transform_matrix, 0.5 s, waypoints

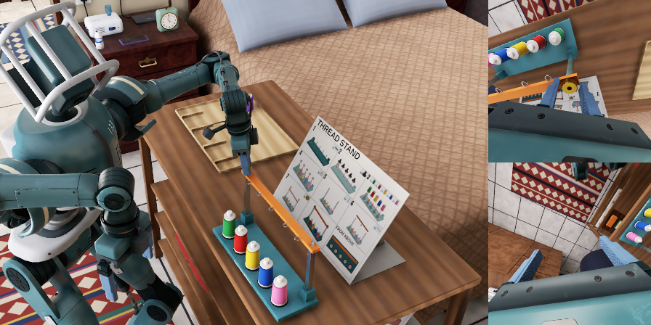R 414 -290 368, 0 0 -100, 0 100 0, 110. L 391 282 228, 14 6 -99, -40 92 0, 38. Base. Camera 953 -899 1220, -35 72 -60, 90 43 0
right matrix: -1.000 0.000 0.000 0.414 0.000 1.000 0.000 -0.290 0.000 0.000 -1.000 0.368; gripper: 0.110
left matrix: -0.905 -0.401 0.145 0.391 -0.396 0.916 0.061 0.282 -0.157 -0.002 -0.988 0.228; gripper: 0.038
base: 0.000 0.000 0.000

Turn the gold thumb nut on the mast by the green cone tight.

right matrix: -1.000 0.000 0.000 0.415 0.000 1.000 0.000 -0.290 0.000 0.000 -1.000 0.368
left matrix: -0.720 -0.694 0.003 0.392 -0.694 0.720 0.002 0.282 -0.004 -0.001 -1.000 0.227
